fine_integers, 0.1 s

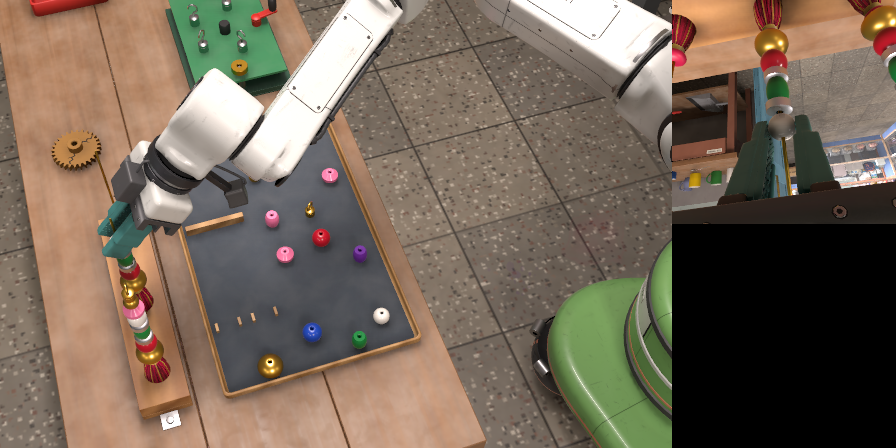R 952 -286 187, 63 -10 -77, 16 99 0, 21. Base. Camera 996 369 1095, -26 -50 -83, -89 46 0
95165,-28599,18706,1964,24377,-728,2086,0,0,0

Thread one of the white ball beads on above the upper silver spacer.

95197,-28612,18297,1967,24359,-731,3186,-12,2,0
